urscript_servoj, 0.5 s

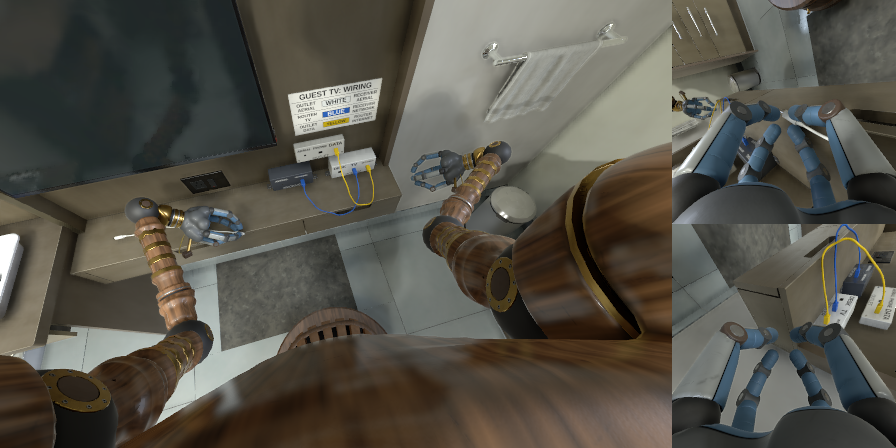R joints 27 29 31 66 34 -114 -67, 629 -504 39, 33 72 -61, 80 14 59, 32, tips 0 -25 179, 25 0 179, 0 26 179, -25 0 179. L joints 42 14 -26 87 52 -113 -66, 574 240 27, -9 -71 -70, -47 65 -60, 23, tips 0 22 178, 21 0 178, 0 -20 178, -21 0 178. Torso joints 375. Base. Camera 97 -17 869, 44 -12 -89, -26 -97 0
servoj([0.4754, 0.5009, 0.5387, 1.1491, 0.5946, -1.9956, -1.1772]) # right
rq_move(214) # right
set_thumb([0.000, -0.025, 0.179]) # right
set_index([0.025, 0.000, 0.179]) # right
set_middle([0.000, 0.026, 0.179]) # right
set_ring([-0.025, 0.000, 0.179]) # right
servoj([0.7343, 0.2459, -0.4542, 1.5177, 0.9083, -1.9744, -1.1545]) # left
rq_move(225) # left
set_thumb([0.000, 0.022, 0.178]) # left
set_index([0.021, 0.000, 0.178]) # left
set_middle([0.000, -0.020, 0.178]) # left
set_ring([-0.021, 0.000, 0.178]) # left
set_torso([0.375])
set_base([0.000, 0.000, 0.0000])

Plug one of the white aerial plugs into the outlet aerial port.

rq_move(213) # right
set_thumb([0.000, -0.026, 0.179]) # right
set_index([0.026, 0.000, 0.179]) # right
set_middle([0.000, 0.026, 0.178]) # right
set_ring([-0.026, 0.000, 0.179]) # right
servoj([0.7507, 0.2187, -0.4407, 1.5374, 0.9185, -1.9529, -1.2165]) # left
rq_move(214) # left
set_thumb([0.000, 0.025, 0.178]) # left
set_index([0.025, 0.000, 0.179]) # left
set_middle([0.000, -0.025, 0.179]) # left
set_ring([-0.025, 0.000, 0.179]) # left
set_base([0.000, 0.000, -0.0001])
